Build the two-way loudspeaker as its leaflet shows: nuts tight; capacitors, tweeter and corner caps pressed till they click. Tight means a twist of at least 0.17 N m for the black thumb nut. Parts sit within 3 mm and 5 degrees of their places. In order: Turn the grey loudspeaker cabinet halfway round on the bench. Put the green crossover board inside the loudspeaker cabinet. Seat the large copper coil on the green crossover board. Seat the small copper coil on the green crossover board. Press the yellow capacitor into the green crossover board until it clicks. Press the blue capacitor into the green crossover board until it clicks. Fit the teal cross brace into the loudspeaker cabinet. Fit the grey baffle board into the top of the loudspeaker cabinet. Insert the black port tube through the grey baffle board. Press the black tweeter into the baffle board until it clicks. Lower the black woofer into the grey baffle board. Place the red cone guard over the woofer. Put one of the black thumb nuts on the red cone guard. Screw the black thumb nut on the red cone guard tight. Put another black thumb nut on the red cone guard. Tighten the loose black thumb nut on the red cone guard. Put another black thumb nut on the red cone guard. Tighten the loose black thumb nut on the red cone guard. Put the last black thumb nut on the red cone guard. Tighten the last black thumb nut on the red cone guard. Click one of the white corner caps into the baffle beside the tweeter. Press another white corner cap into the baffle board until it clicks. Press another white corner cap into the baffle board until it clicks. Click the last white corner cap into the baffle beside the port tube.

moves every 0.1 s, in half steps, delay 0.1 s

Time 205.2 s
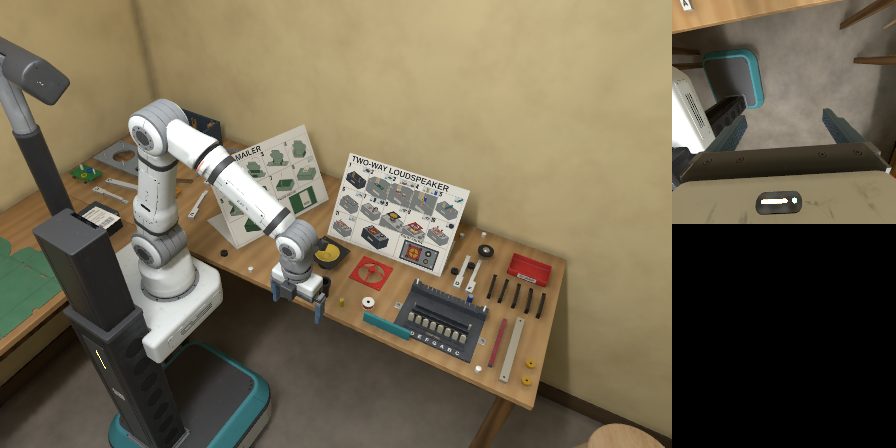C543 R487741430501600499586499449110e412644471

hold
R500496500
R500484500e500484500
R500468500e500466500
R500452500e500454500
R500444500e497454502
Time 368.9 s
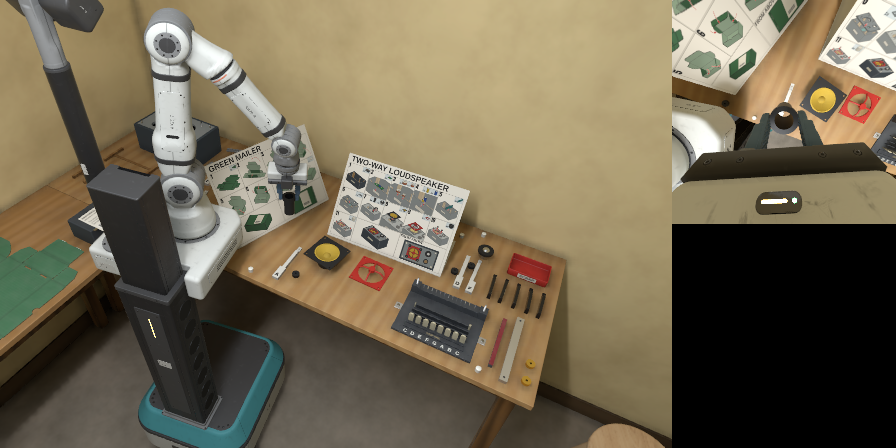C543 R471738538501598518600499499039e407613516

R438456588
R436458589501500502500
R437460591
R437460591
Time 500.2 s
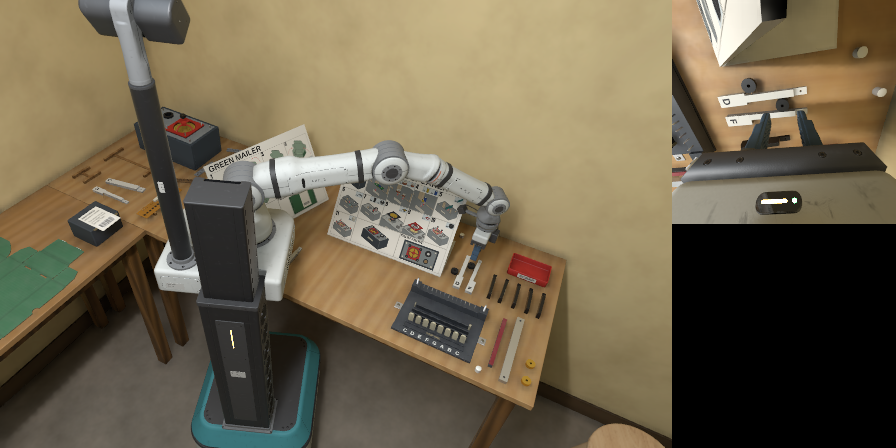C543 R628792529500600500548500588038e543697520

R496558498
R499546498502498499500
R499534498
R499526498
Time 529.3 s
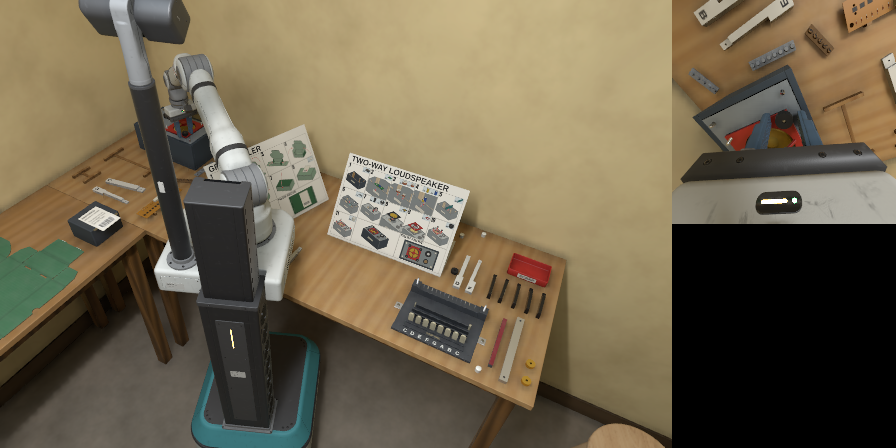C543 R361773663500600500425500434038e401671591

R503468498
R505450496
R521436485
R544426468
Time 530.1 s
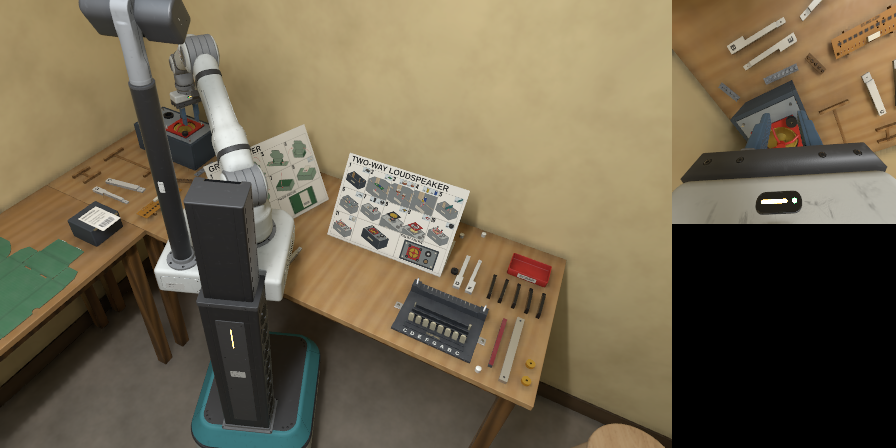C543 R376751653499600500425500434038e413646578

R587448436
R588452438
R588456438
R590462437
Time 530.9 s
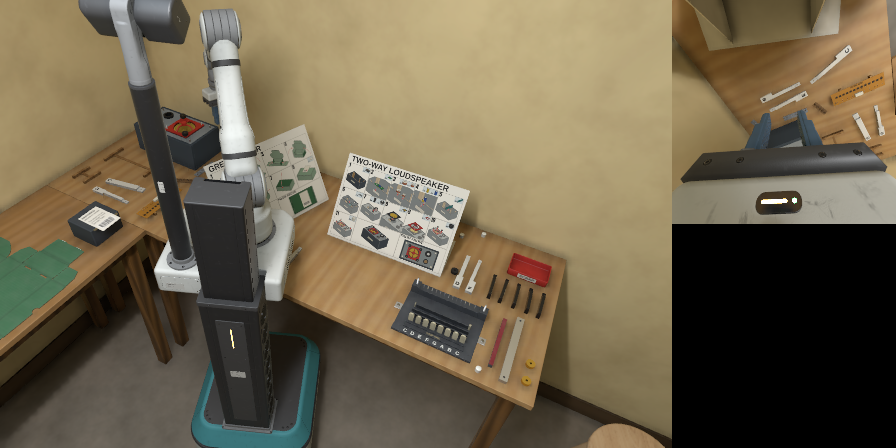C543 R413734627499600500425500434038e435622551

R596488435
R597492436
R599498435
R598502433
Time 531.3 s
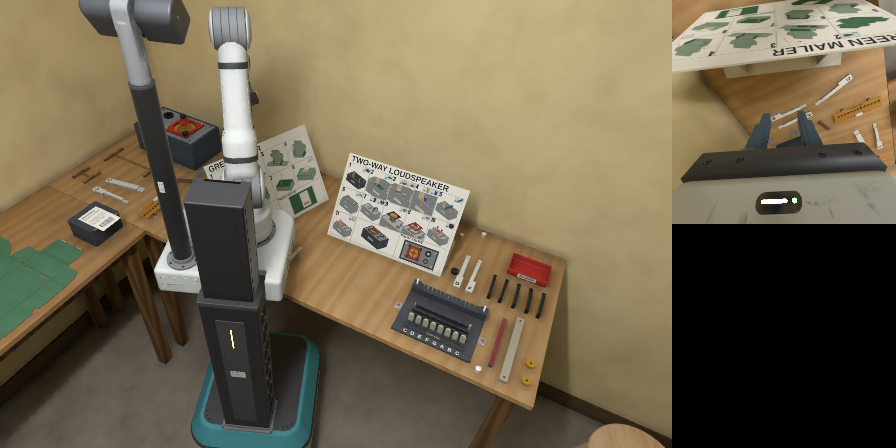C543 R433732614499600500425500434038e442617539

R598504433
R597504436
R597506436
R597510436
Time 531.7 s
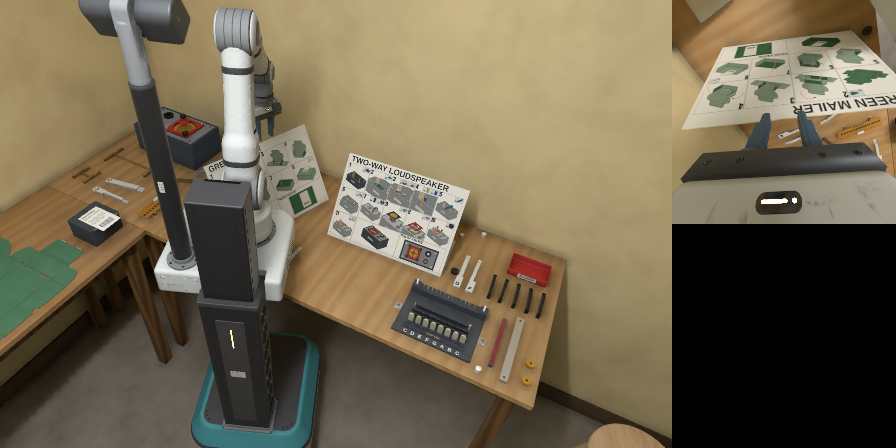C543 R453733601499600500425500434038e447615528

R599512435
R598512438
R598514438
R598516438
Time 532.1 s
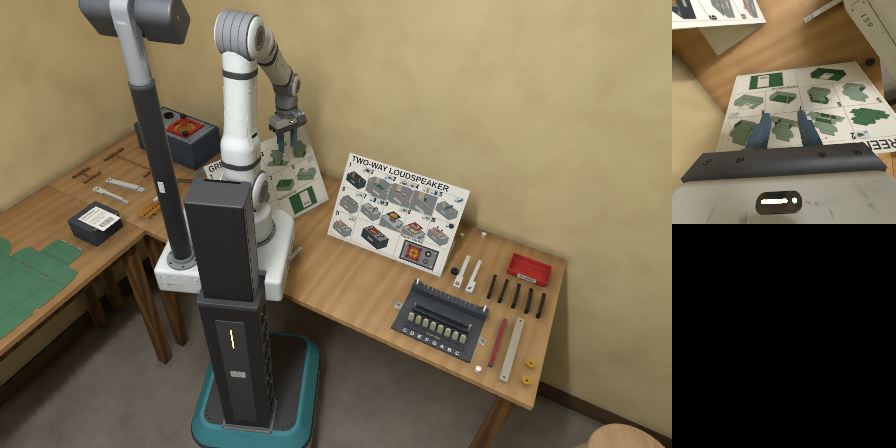C543 R473736587500600500425500434038e450614523

R600518437
R600518437500500500500
R598520438
R598522438
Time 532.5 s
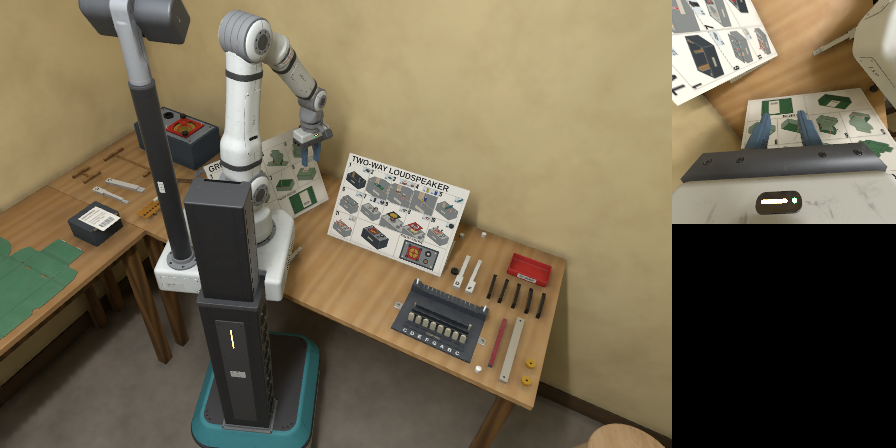C543 R493739574499600501425500434038e455615523

R598522438
R601524438
R601524438
R601524438
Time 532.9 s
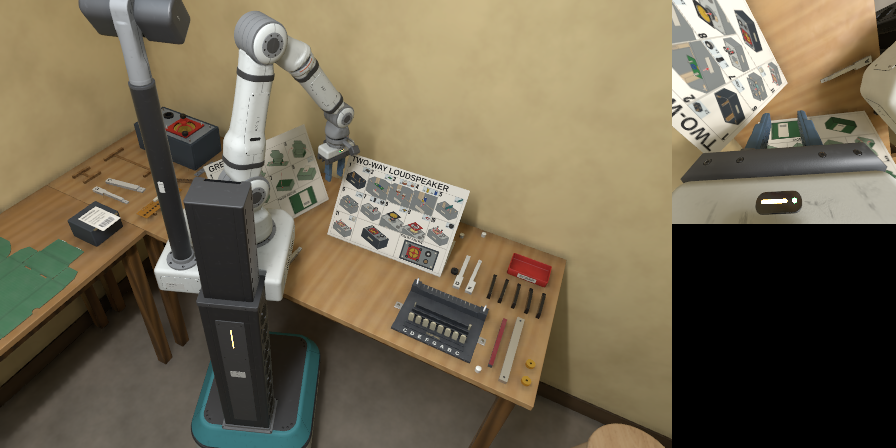C543 R513744561499600501425500434038e465616525

R599524439
R599526439
R602528440499498498500
R602528440
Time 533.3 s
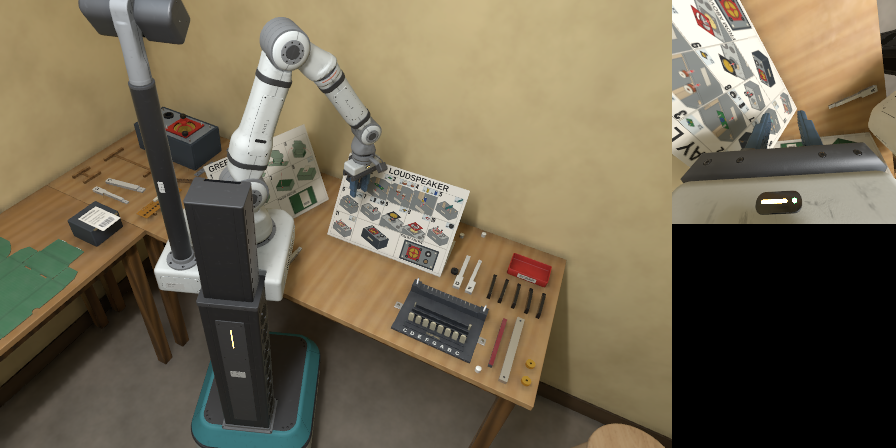C543 R533749549499600500425500434038e480621525

R602528440499498498500
R601528441
R602530443499498498500
R603532444500496500500
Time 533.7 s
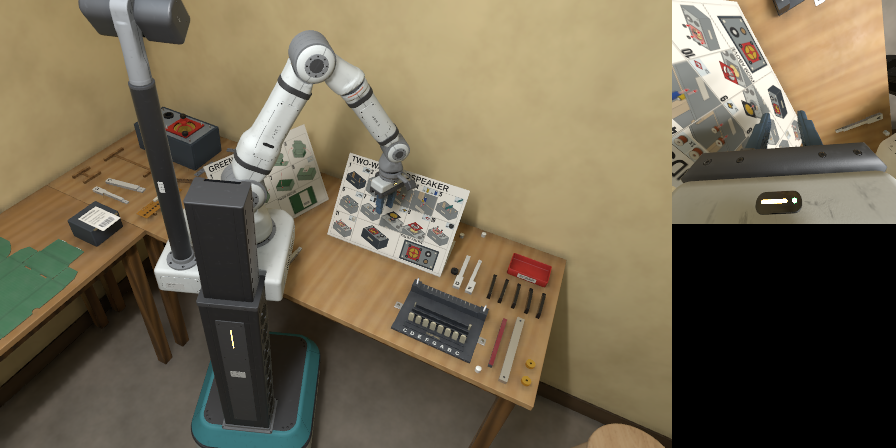C543 R553755536499600500426500433038e496628522

R603534444500496500500
R601534445499494498500
R601536448499494498500
R602538453499492498500
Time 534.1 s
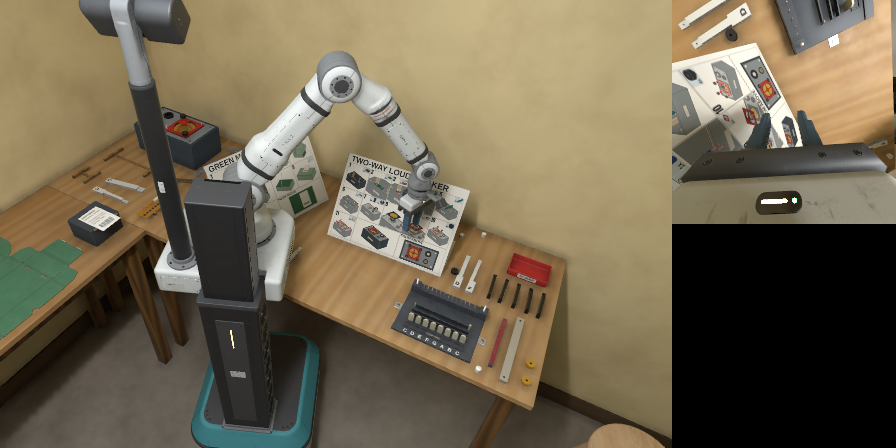C543 R574761525499600500428499430038e511639517

R602544457500490497500
R600548464500486497500
R592554480500482500500
R582560500500478500500
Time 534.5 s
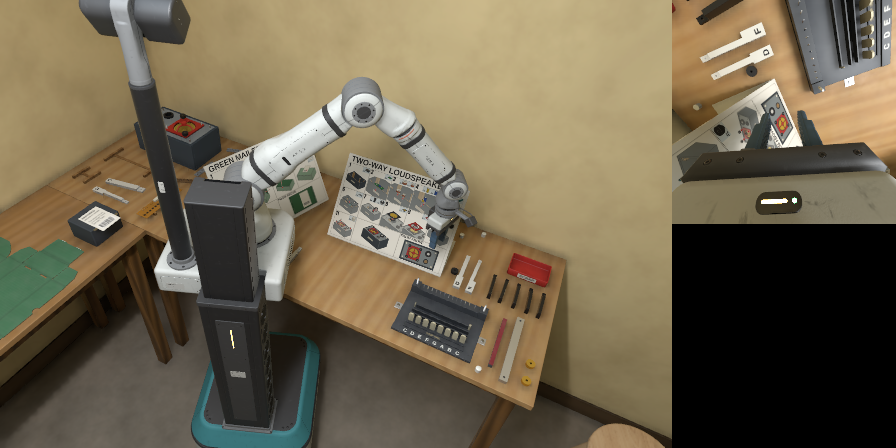C543 R595770516500600500434500425038e526654514

R568564515499474498500
R558562522500472497500
R548554522500476497500
R535538517502482499500
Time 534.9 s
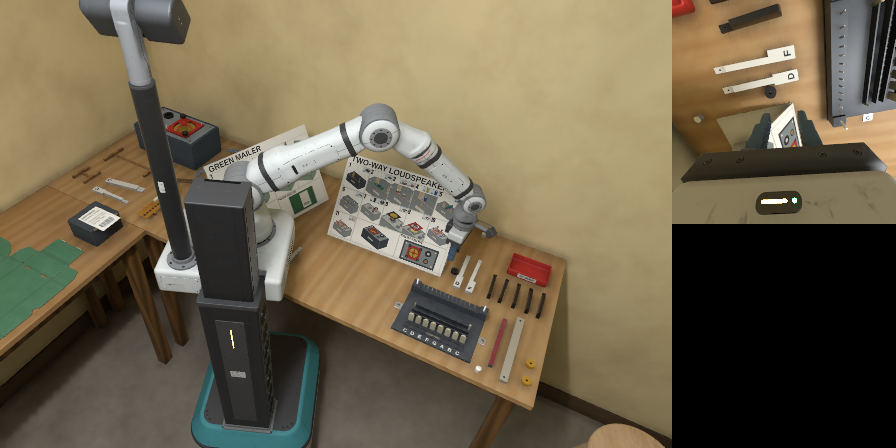C543 R608783519500600500449500414038e535670516

R517520510500490500500
R505506504
hold
hold
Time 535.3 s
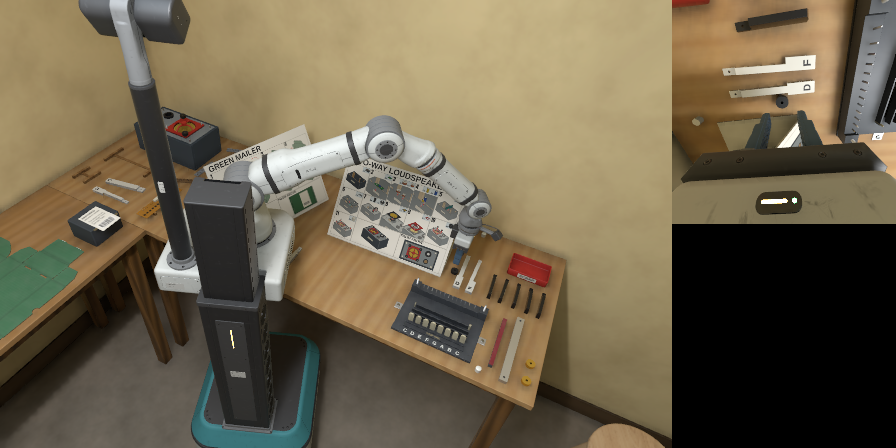C543 R612787521500600500454500411038e537674516

hold
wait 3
R500510500500500500497
R503526500
R503548500
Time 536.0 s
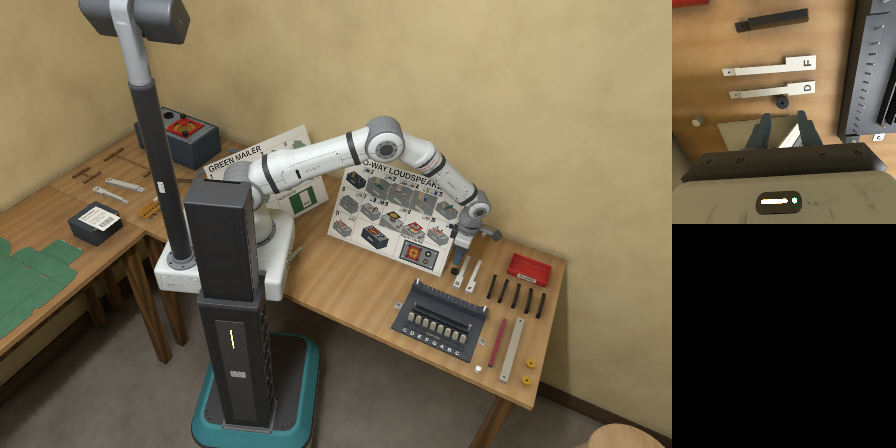C543 R612789521500600500454500411035e538676516

R504562502
R502558503
R501548502
R500536500
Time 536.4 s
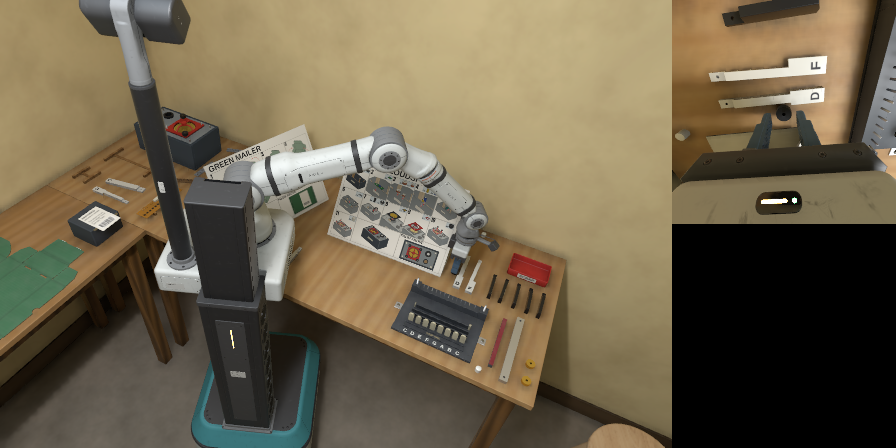C543 R613801521499600500454500411035e541684517

R500528500
R500516500
hold
hold
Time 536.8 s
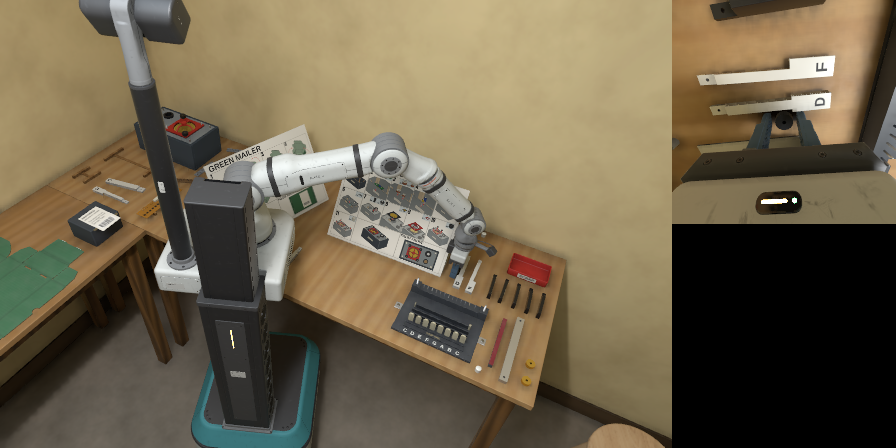C543 R613805521500600500454500411035e541687517

hold
hold
hold
hold
R500500500500500500465
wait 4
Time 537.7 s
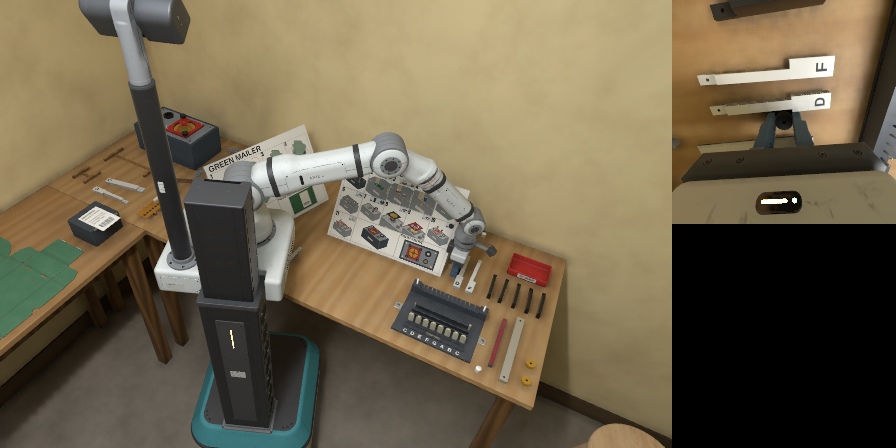C543 R613805521500600500454500411023e541687517

hold
R500494500
R500484500
R500466500
R500446500
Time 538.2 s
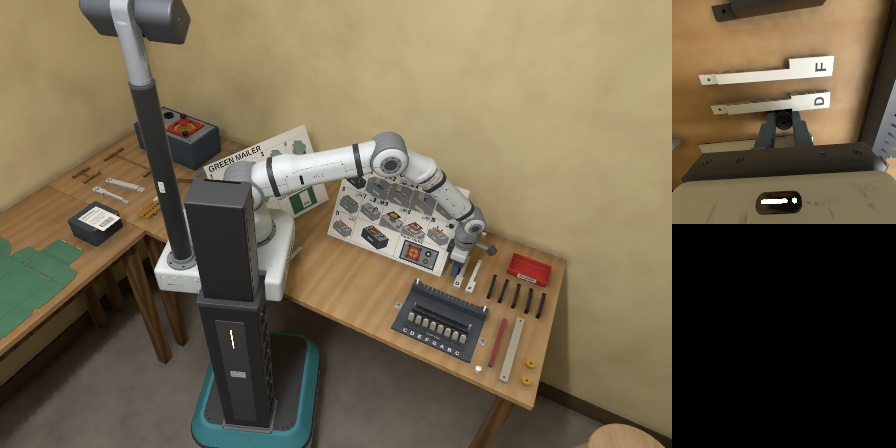C543 R613803521500600500454500411023e541684517

R500426500
R498412501500498500500
R483406500500494500500
R460406502500488500500
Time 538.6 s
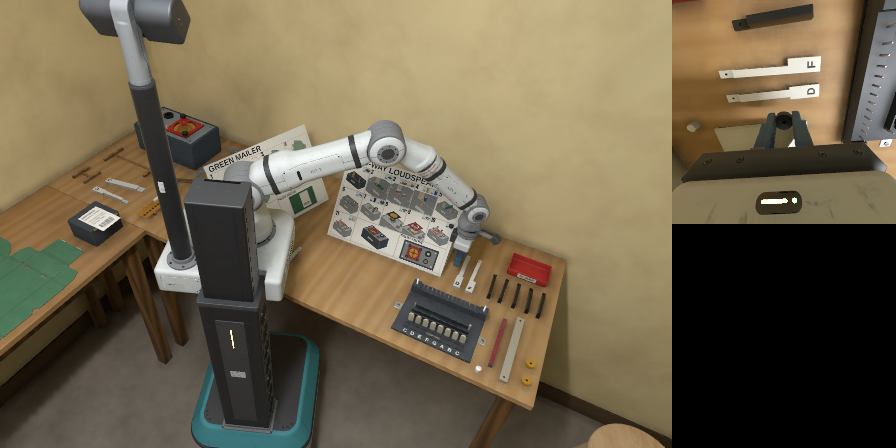C543 R612787521500600500455500411023e536672517

R434412504500482500500
R418420506500476500500
R409428507500472500500
R403436509500470503500
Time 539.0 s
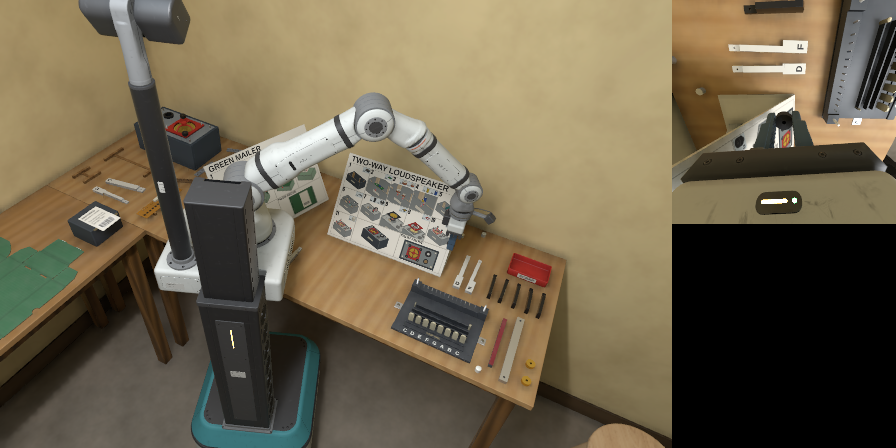C543 R598770522501600500468500405023e523651517

R399442517500468503500
R398450527500468503500
R400456539501466502500
R401460551501464502500
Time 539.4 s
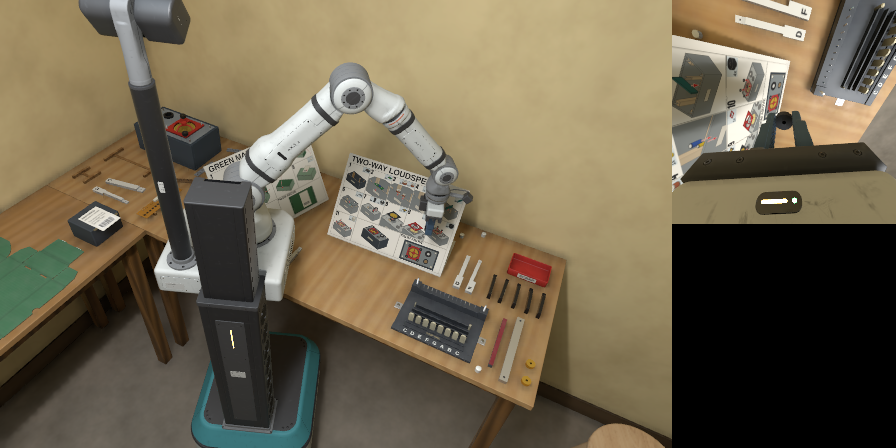C543 R578758526500600500490500401023e507636519

R403464557500464500500
R405468560500464500500
R406470561501464502500
R407472563500464503500
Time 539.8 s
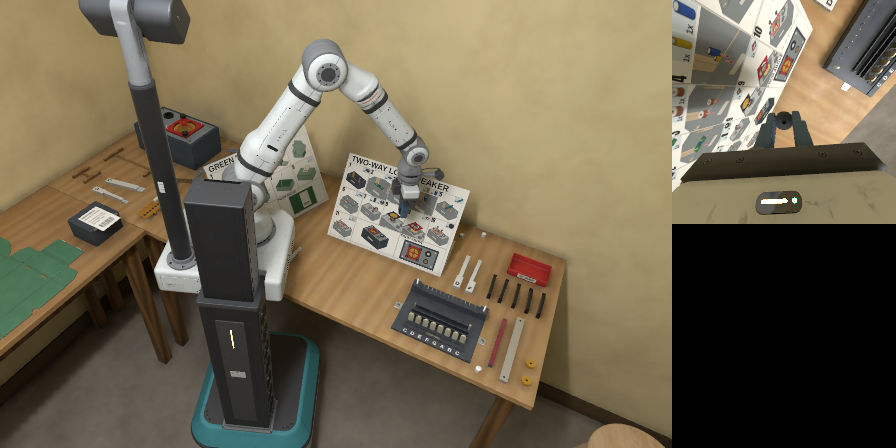C543 R558751538501600500516500401023e492626523

R408474567500464503500
R410474571500464500500
R410474571501464502500
R410476571501464502500
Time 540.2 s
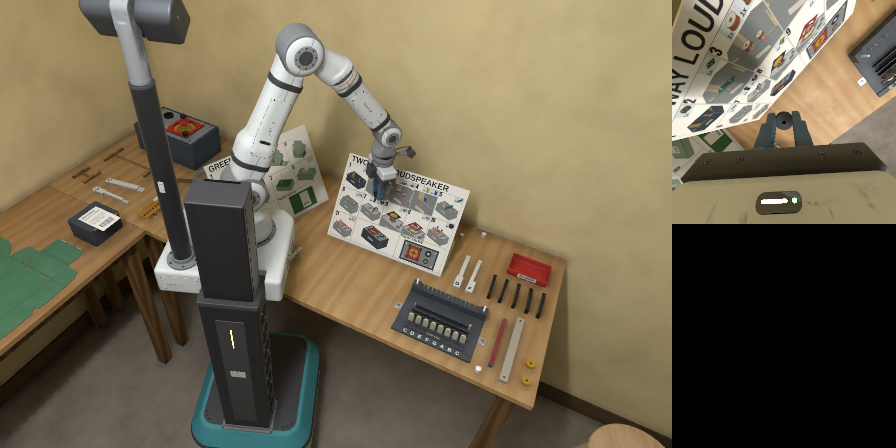C543 R539746551501600499540499408023e477620526

R412478572501464502500
R412478577500464500500
R412478577501464502500
R412480577501464502500
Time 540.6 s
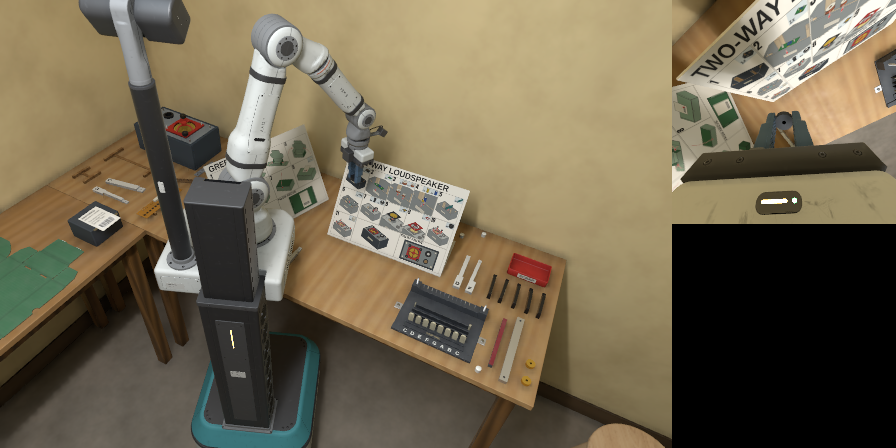C543 R520741566501600499562499422023e465617527

R415482577501464502500
R415482577501464502500
R414482578501464502500
R415482580501466502500
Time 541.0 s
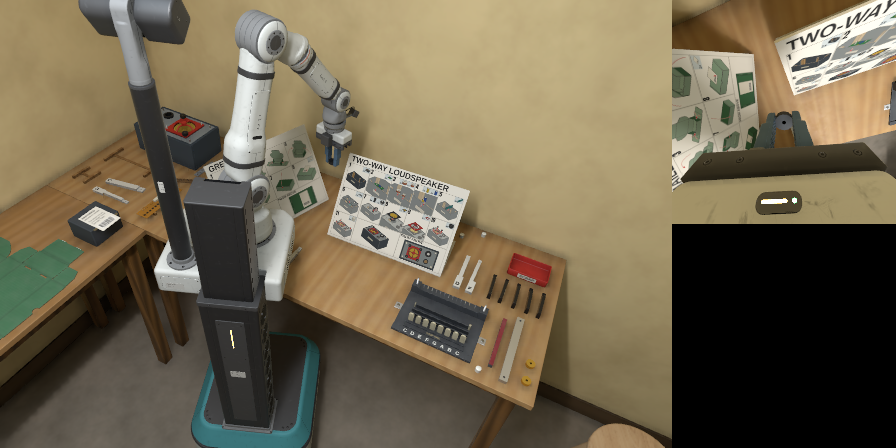C543 R502737581500600499580499440023e458616528

R415484580501466502500
R415486580501464502500
R412486579501464502500
R412488579501466502500
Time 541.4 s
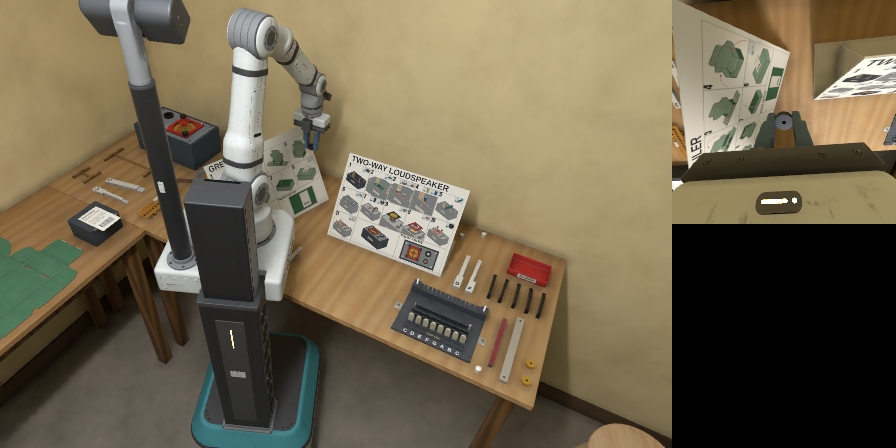C543 R484734597501600500593499462023e454616533

R412492579500466500500
R413494581500466500500
R410494581501466502500
R410496581501466502500
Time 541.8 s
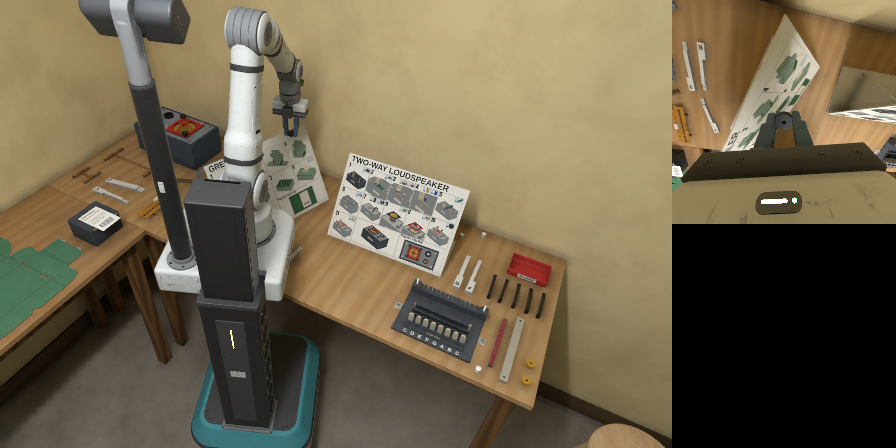C543 R466732613501600499599499486023e450618541

R411500578501466502500
R411504578500466503500
R409506579501466502500
R409508579501468502500
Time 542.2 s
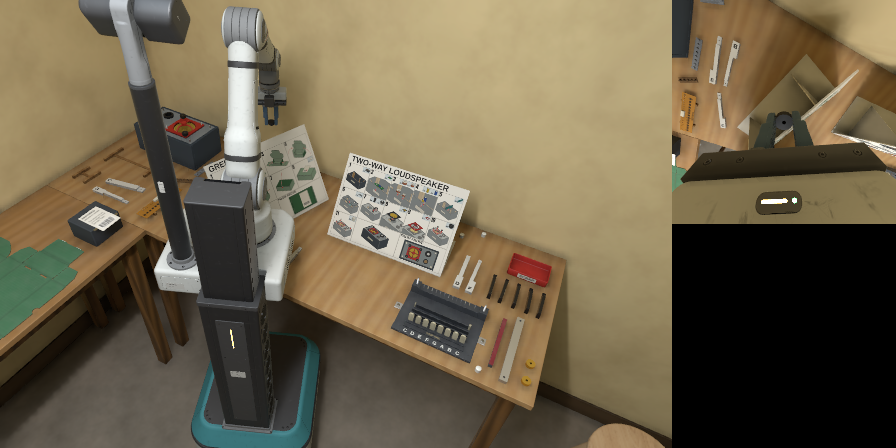C543 R447732628500600499599500510023e445623553

R410512576501468502500
R410516573500468500500
R412520572500470500500
R410524571501470502500
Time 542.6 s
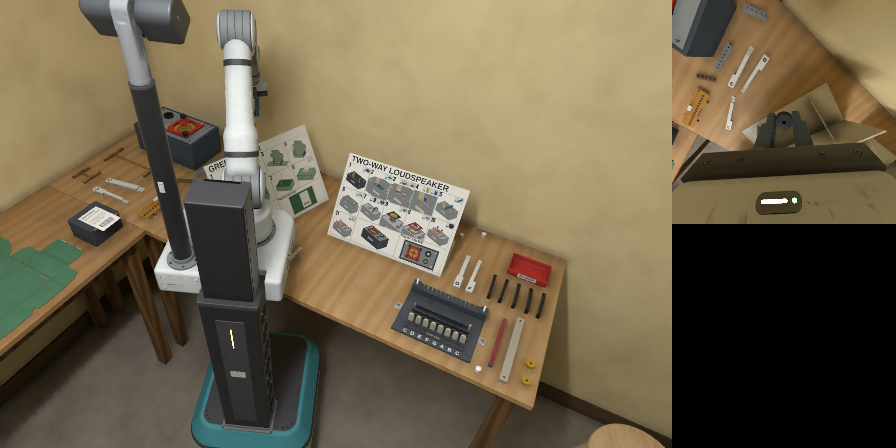C543 R429735643501600500595500533023e437630566

R412530569501472502500
R412536567501474502500
R412540567501474502500
R413544564501474502500
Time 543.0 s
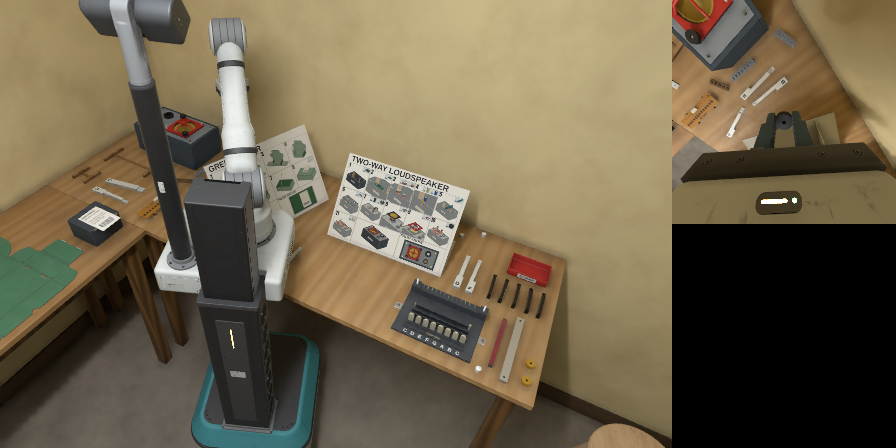C543 R410741657500600500586500551023e428642579

R415548563500476500500
R415550563500476500500
R415550563501476502500
R415548563501476502500
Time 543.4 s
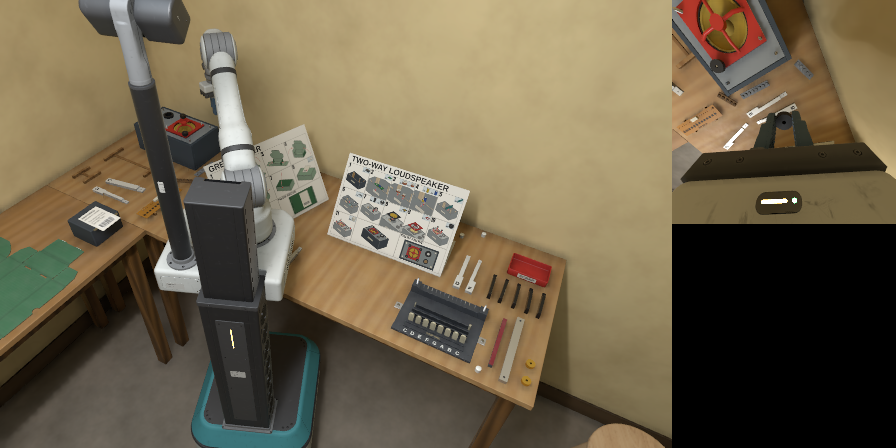C543 R392751670501600499576500565023e418659591

R421544558503478500500
R430540554503480500500
R444530541501484502500
R463520527501490502500
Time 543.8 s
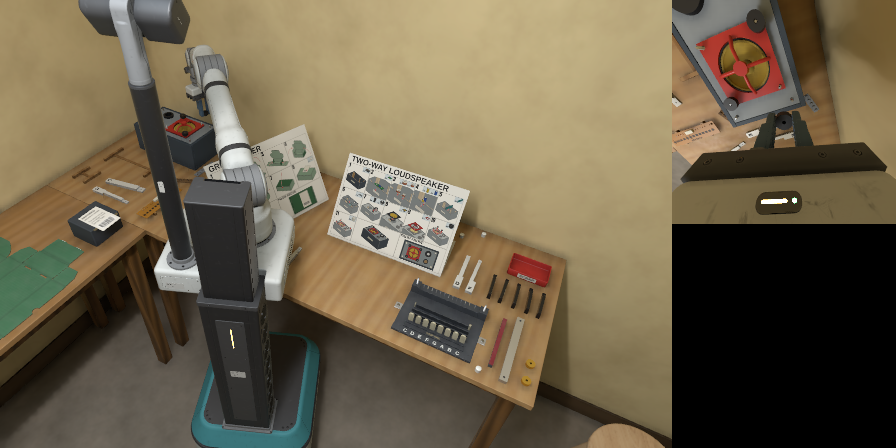C543 R376760682500600500565500576023e409681599

R481510514501494502500
R494504505
hold
hold
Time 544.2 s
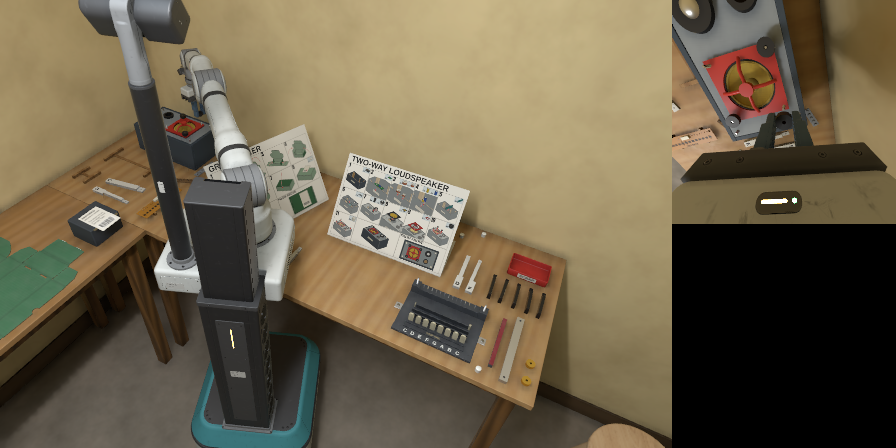C543 R373762685500600500562500579023e408687600

R500498500
hold
hold
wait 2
R500508497
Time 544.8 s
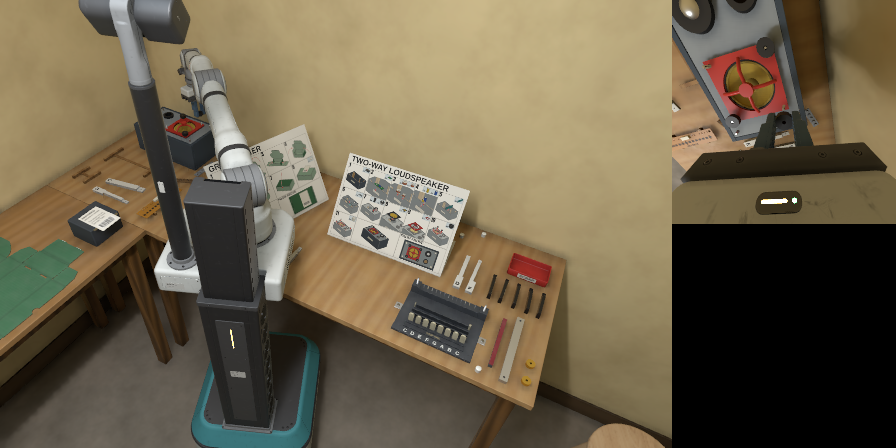C543 R373762685500600500562500578023e408687600

R500518497
R499526498
R500530500
R500528500
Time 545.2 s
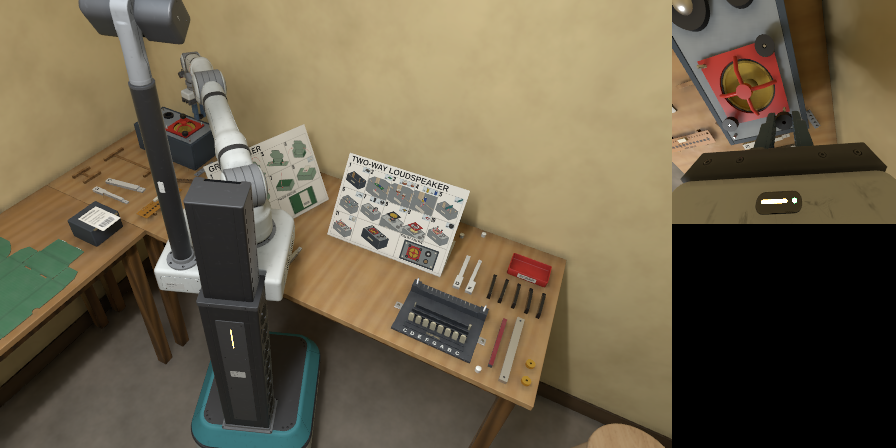C543 R373767684500600500562500578023e408688601

R502522499
R500510500
R500504500
hold
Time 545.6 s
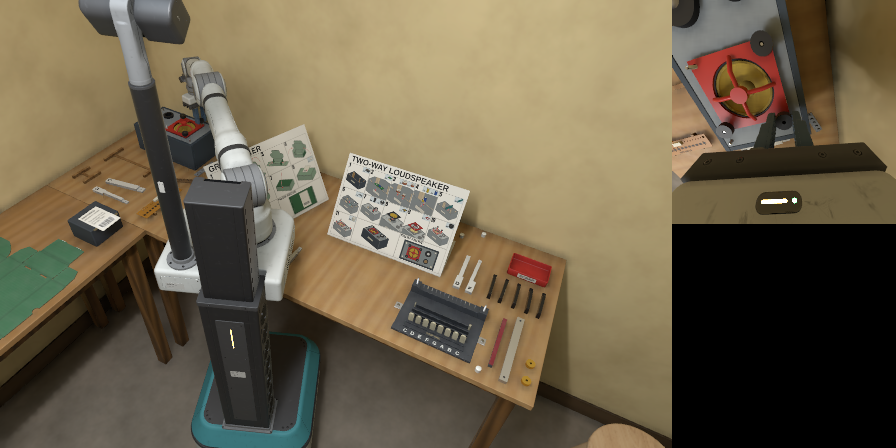C543 R373770684500600500562500578023e407690601

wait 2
R500506500
R500514500
R500514500
R500508500
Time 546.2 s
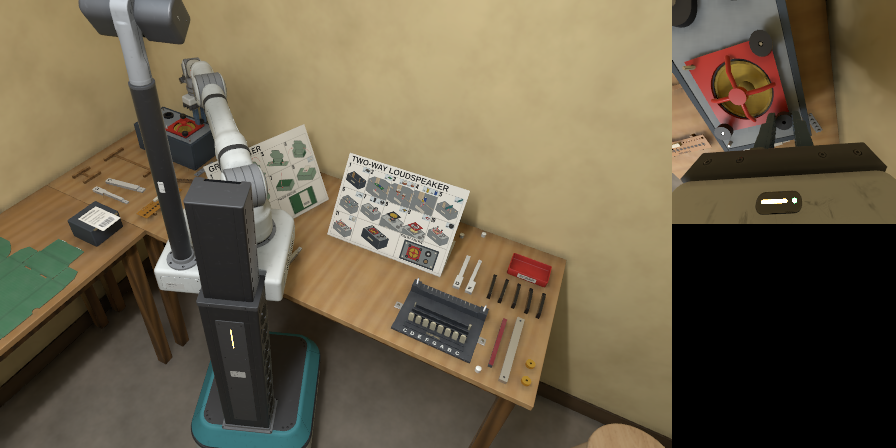C543 R373772684500600500562500578023e407691601

hold
R500504500499508498500
R500504500499546498500
R500504500500588500500
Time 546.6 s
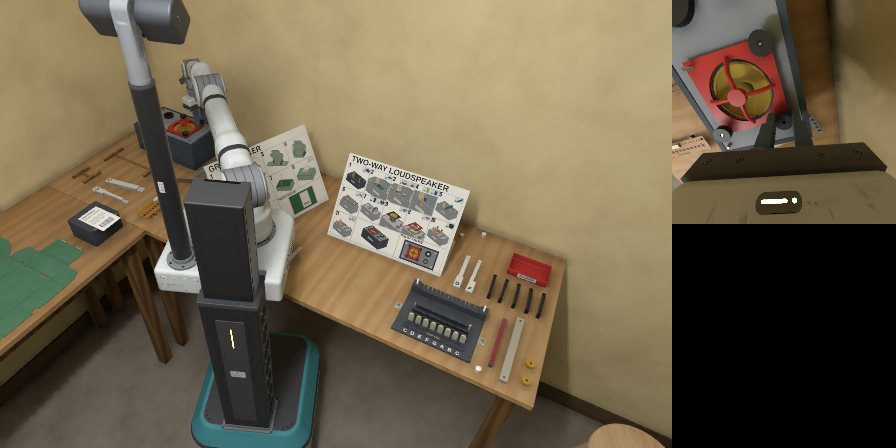C543 R373772684500600500566500575023e407692601

R500504500502612499500
R500504500500618497500
R499504498499620498500
R499504498499620498500
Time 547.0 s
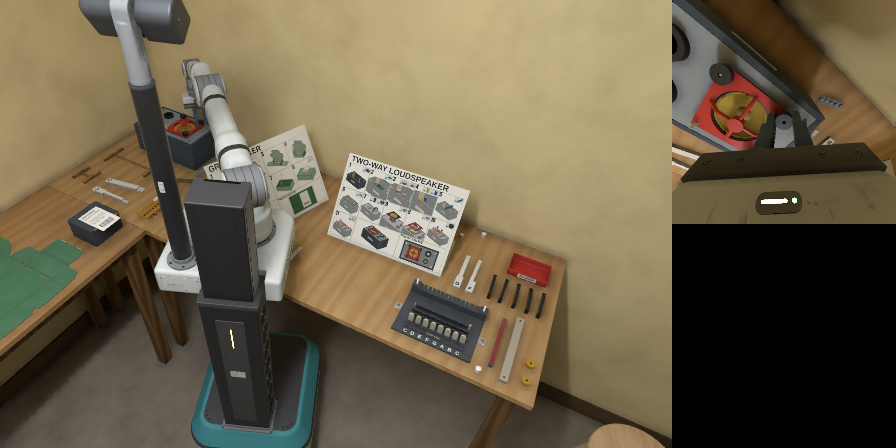C543 R373772685500600500600500508022e407691601

R499504498500620497500
R499504498500618497500
R499504498499618498500
R499504498500618500500
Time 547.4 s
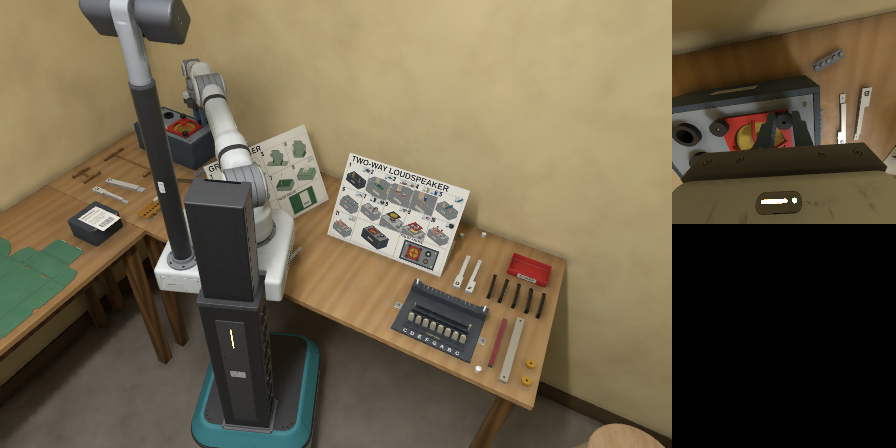C543 R373772684500600500573500431022e407691601

R497504500500620500500
R497504500499620498500
R497504500499620498500
R497504500500618500500
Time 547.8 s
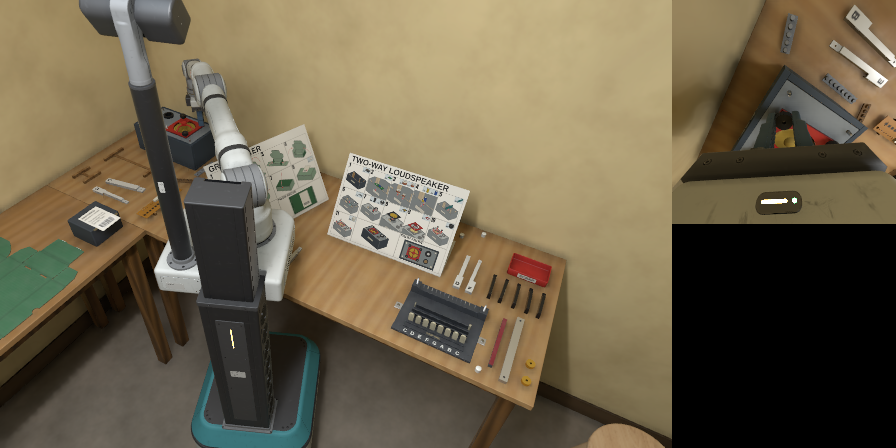C543 R373772684500600500497500400022e407691601

R498504501500618500500
R498504501500612500500
R498504501502572499500
R498504501500530500500
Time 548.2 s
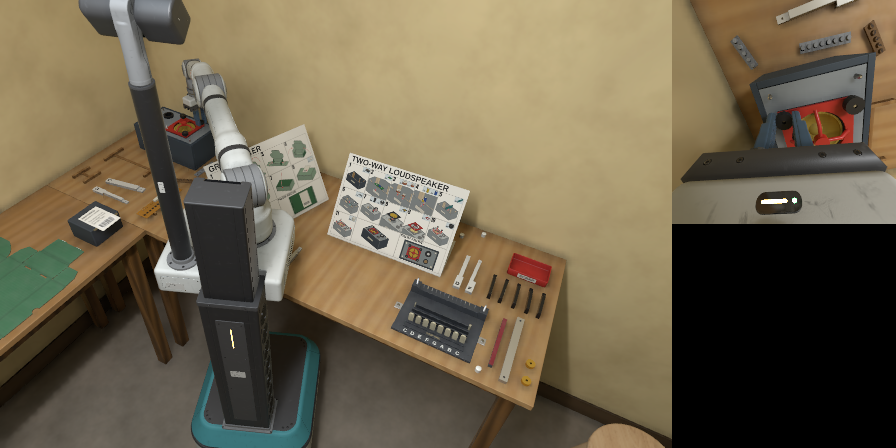C543 R373772684500600500427500431022e407691601

hold
hold
R498504501500500500510
R498504501500500500509
